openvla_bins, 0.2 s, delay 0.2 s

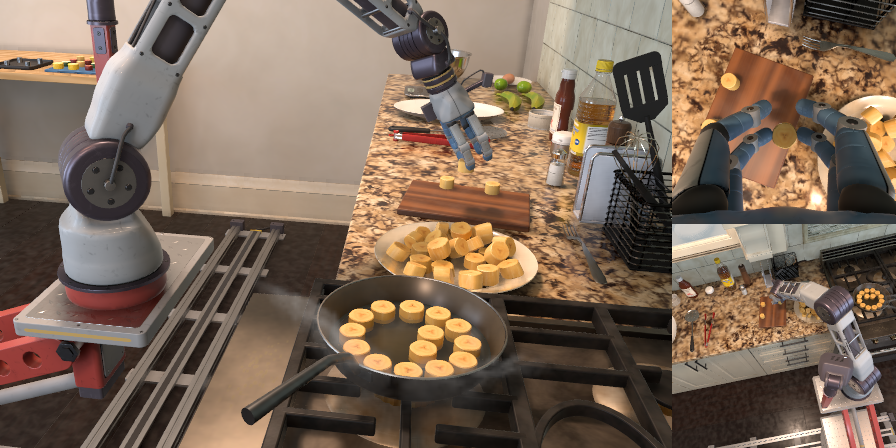R 267 -133 1208, 47 81 36, 9 36 -93, 26, tips 18 -21 147, 18 21 147, -18 22 147, -18 -21 147. Base. Camera 1398, 3 -92 -40

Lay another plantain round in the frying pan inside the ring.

116 139 93 125 125 127 53 128 128 128 128 128 128 128 128 128 128 128 128 128 128 128
